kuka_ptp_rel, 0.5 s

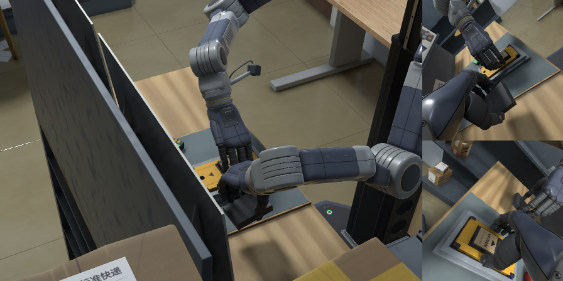R joints 19 53 -71 80 73 -69 -41, 459 46 62, 0 -1 -100, 1 100 -1, 60, tips 15 10 124, 21 85 126, 4 84 125, -12 85 122, -27 87 109. L joints 28 46 -25 69 59 -109 -79, 515 206 100, -1 0 -100, 1 100 0, 51, tips 17 -14 124, 22 -80 126, 4 -80 126, -13 -75 121, -28 -75 109. Torso joints 641. Base. Camera 977 917 1020, -35 -66 -66, -89 45 1

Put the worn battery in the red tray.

R: PTP_REL {A1 0.62, A2 -0.77, A3 -0.32, A4 0.40, A5 0.10, A6 0.19, A7 -1.49}
R: GRIP(34.0)
R: SET_thumb({thumb_x 0.0, thumb_y 14.4, thumb_z 0.0})
R: SET_index({index_x 0.0, index_y -13.4, index_z 0.0})
R: SET_middle({middle_x 0.0, middle_y -13.1, middle_z -0.7})
R: SET_ring({ring_x 0.0, ring_y -13.2, ring_z 0.1})
R: SET_little({little_x 0.0, little_y -14.1, little_z 0.2})
L: PTP_REL {A1 0.06, A2 0.00, A3 0.02, A4 0.05, A5 0.02, A6 -0.08, A7 0.00}
L: GRIP(36.0)
